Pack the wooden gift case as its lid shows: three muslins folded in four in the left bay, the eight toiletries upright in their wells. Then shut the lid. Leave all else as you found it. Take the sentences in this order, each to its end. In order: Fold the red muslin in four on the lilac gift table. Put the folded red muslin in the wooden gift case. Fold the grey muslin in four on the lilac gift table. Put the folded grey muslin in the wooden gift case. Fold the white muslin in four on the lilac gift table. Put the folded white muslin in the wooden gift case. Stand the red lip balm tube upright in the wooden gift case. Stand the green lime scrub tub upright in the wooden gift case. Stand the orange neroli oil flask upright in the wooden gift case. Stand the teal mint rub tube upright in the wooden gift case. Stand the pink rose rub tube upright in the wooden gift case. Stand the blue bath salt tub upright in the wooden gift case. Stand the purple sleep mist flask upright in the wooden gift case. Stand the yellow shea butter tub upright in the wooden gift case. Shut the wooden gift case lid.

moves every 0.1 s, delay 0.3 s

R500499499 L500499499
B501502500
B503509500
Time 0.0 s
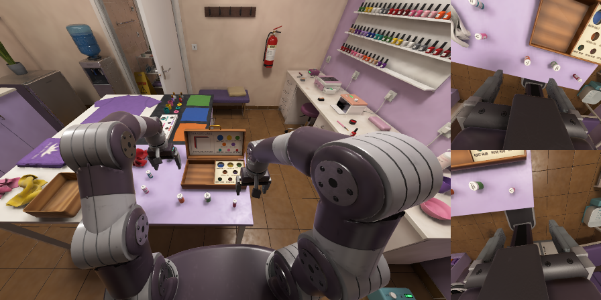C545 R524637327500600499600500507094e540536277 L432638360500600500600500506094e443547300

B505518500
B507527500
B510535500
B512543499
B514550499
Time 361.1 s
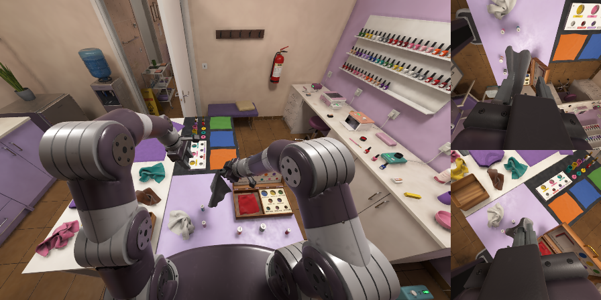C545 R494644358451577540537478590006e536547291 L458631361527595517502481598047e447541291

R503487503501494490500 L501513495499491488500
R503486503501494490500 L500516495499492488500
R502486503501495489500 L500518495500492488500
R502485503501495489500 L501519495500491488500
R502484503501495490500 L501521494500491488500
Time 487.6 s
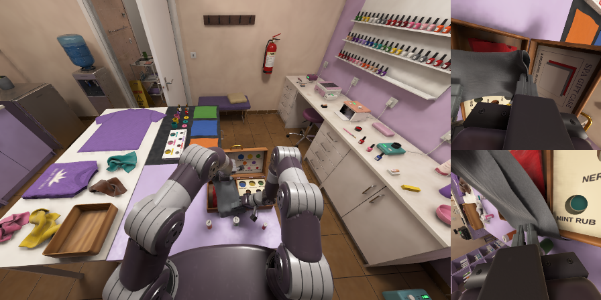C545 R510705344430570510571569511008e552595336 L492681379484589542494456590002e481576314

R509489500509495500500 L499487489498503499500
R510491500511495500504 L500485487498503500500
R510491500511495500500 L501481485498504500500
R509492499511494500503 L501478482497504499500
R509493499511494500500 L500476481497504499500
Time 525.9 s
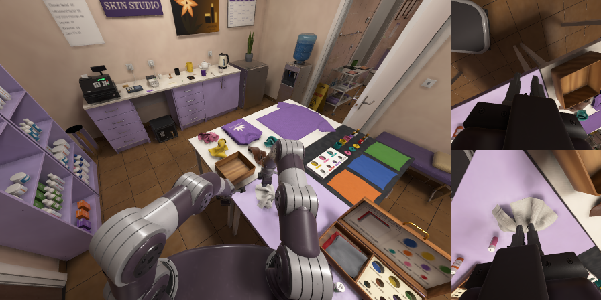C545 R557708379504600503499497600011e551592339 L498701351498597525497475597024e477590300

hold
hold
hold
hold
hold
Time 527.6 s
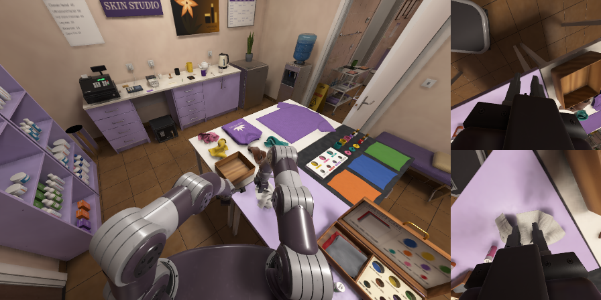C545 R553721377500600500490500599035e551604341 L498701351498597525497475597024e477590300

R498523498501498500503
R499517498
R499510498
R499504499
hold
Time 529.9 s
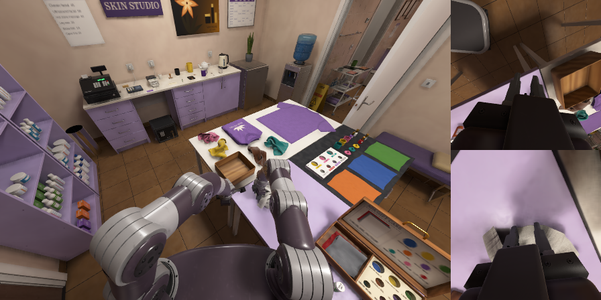C545 R552737377500600500487500599026e550620342 L498701352498597525497475597024e477590301

R499502498500500500492
R499502498500500500492
hold
hold
R500503497
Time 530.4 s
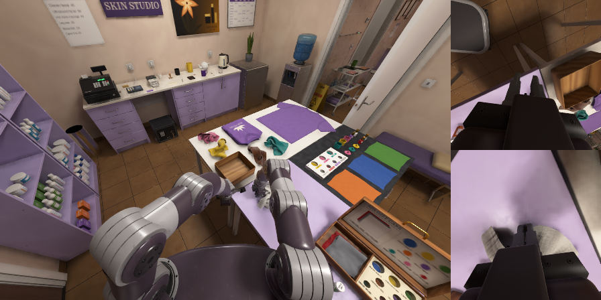C545 R552737377500600500487500599005e550620342 L498701352498597525497475597024e477590300

hold
R499502497
hold
hold
R500503497
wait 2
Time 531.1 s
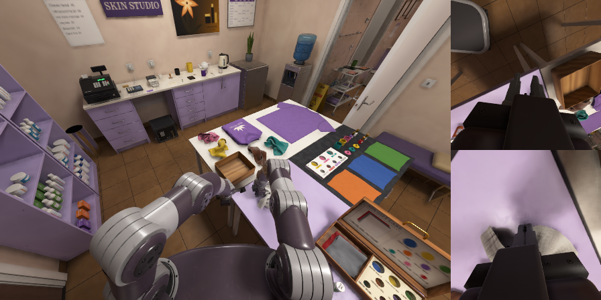C545 R552737377500600500487500599005e550620342 L498701352498597525497475597024e477590300

R500502497
hold
R499503497
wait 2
R500502497
hold
R499503497
hold
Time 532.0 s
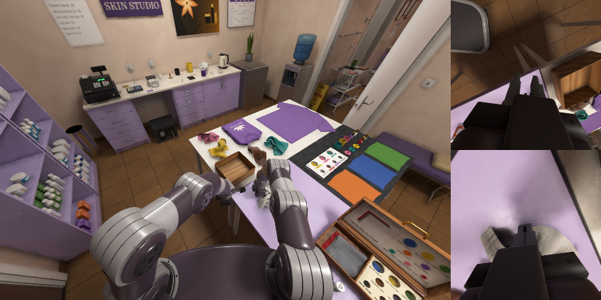C545 R552737377500600500487500599005e550620342 L498701352498597525497475597024e477590301

hold
R500502497
hold
R499503497
hold
hold
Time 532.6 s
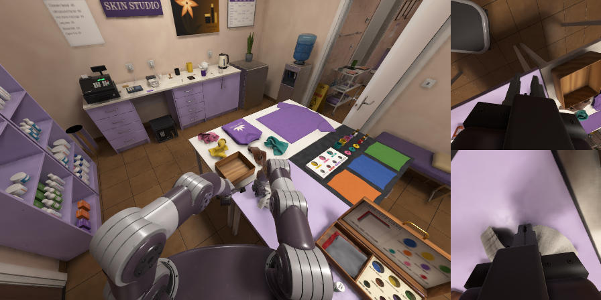C545 R552737377500600500487500599005e550620342 L498701352498597525497475597024e477590300

hold
R500502497
hold
R499503497
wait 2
R500502497
hold
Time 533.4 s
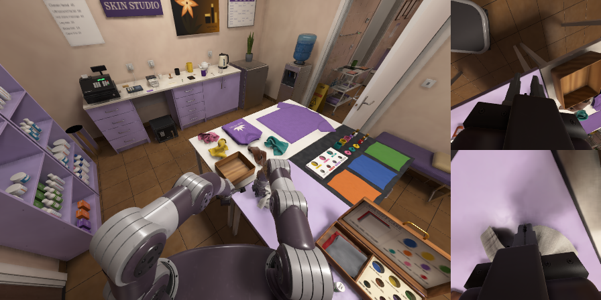C545 R552737377500600500487500599005e550620342 L498701352498597525497475597024e477590301

R499503497
hold
hold
R499502497
hold
hold
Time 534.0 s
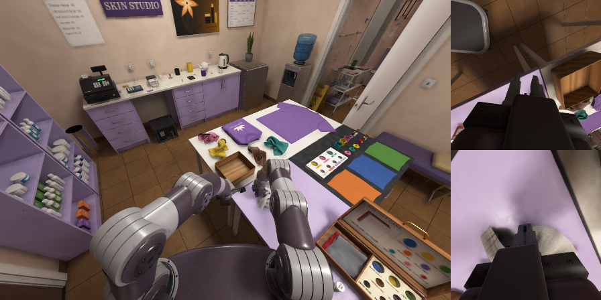C545 R552737377500600500487500599005e550620342 L498701352498597525497475597024e477590300

R500503497
hold
hold
R499502497
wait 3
R500500497 L499499498500502500500
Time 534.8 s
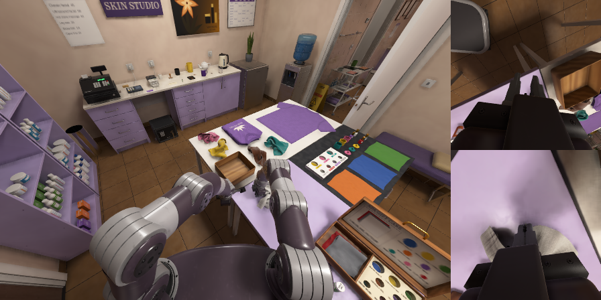C545 R552737377500600500487500599005e550620342 L498701352498597525497475597024e477590300

R500497497 L499498498499505501500
R500490497500501500495 L499496497498510501500
R500484498 L499495496498513501500
R500481498500502500500 L498495495498515502500
R500480498 L498495495498515502500
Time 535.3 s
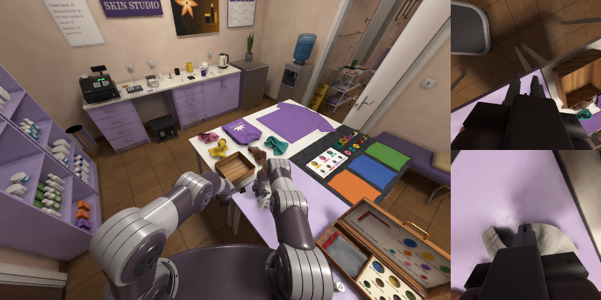C545 R552735376500600500488500599003e550618342 L498700351499597523506477597024e477589301

R501479499 L498495495497515502500
R501479498499501500500 L499495495497516502500
R501478498499502500500 L500495495497516502500
R501477498 L500495495498516502500
R501477497500501500500 L499495495498516502500
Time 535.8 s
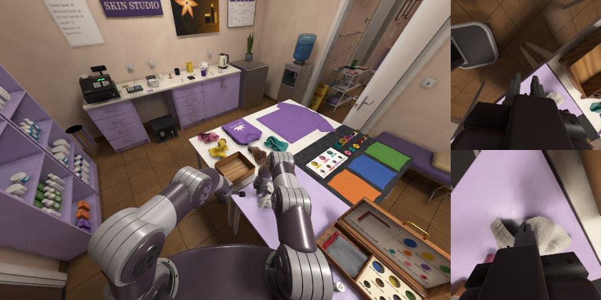C545 R553725376500600500490500600002e551607342 L498698349502598519534482592024e477585302

R501477497500502500500 L500495495497515502500
R501475498500506500500 L501495496498515501500
R502474498501510500500 L500495496500516501500
R502472498502511500500 L500495496500516501500
R502470498502512499500 L501495495500516501503
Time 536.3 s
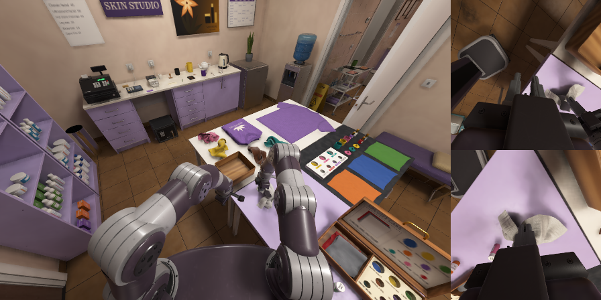C545 R554711375500600501498499600002e551595340 L498695347503599514563487576024e476582303

R503469498501512499500 L502495496501516501500
R503469498501512500500 L502495496501516501500
R503469498502512500500 L501495496500516501500
R503469498502512499500 L501495496500516501500
R503470498502512499500 L502496495500516501500
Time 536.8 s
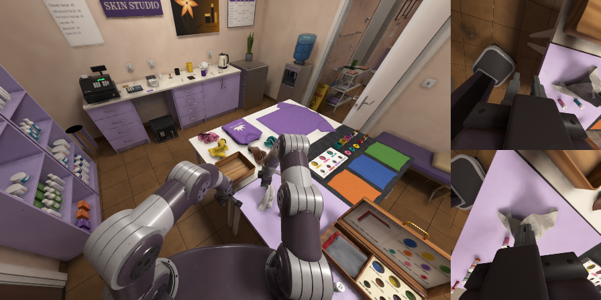C545 R556694375501600505521495598002e552581335 L499692345505599513584489553027e476580301

R503471497502512500500 L502496495500516501500
R503474497502513500500 L502496495501515500500
R502476498502513500500 L502496495502514500503
R502477498502514501500 L502496496503512500500
R502478498502515501500 L502496496503510500500
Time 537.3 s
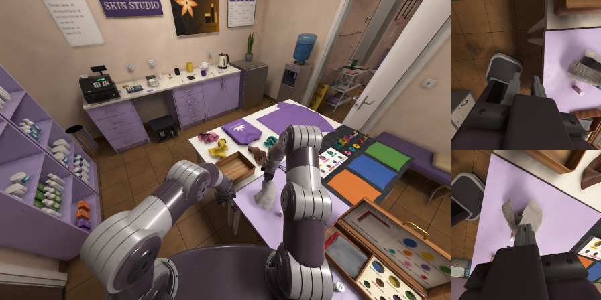C545 R558681374503600508541491591002e552568328 L501691343507599512595490528027e476577300

R502479498503516501500 L503495495504510500500
R501479498503516501500 L504495495504510499500
R501480498503515501500 L503496495504510499500
R501481498503515501500 L503496495504509500500
R501481498503516502500 L504496496504509500500
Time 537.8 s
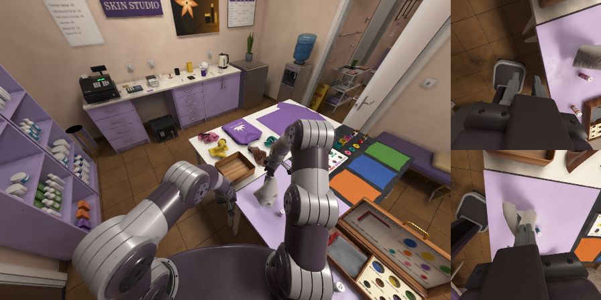C545 R559669373504599512565488575002e552559321 L503689341510598517599488507030e476575297

R502481498504516502500 L504497495503510500500
R502482498504515501500 L504496495504510499500
R502483498503515501500 L504496494504510499503
R501483498503516501500 L504497494504510499500
R501484498503516501500 L504497495504510500500
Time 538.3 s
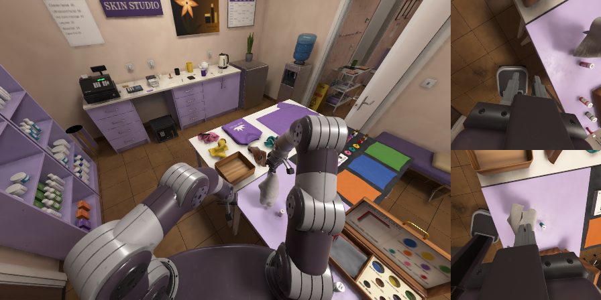C545 R561659373506598518585486551002e551553315 L505687339514597522598488487030e475573294

R501485498503515501500 L503497494504509500500
R502484499503515501500 L504497495504509499500
R502485498503516502500 L505498495504509499500
R501486498504516502500 L505498495505508499500
R501487498504515502500 L505498495506505498500
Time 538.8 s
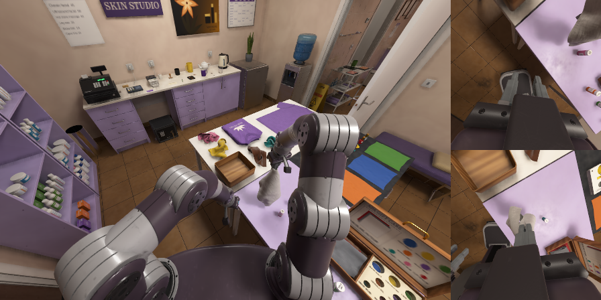C545 R562650372509597521597486520002e550549309 L508686337520594527594489467033e475572291

R501486498503515503500 L505497495507504498500
R501487498503515503500 L505497496508504498500
R502488499504515503500 L506498496508503498503
R502488499504516503500 L506498497508503497500
R501487498503516503500 L506498497507504497500
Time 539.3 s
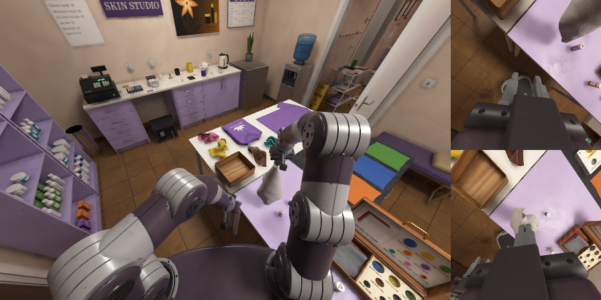C545 R563644372511596524599490493002e550545305 L511685335525590535590491457033e476571290

R500487498503515503500 L506498496507504498500
R501489499504515503500 L506498496508504498500
R502490499504515503500 L506498497508503497500
R501489499504515503500 L507498497507503497500
R501489498504515503500 L507498497507504498500
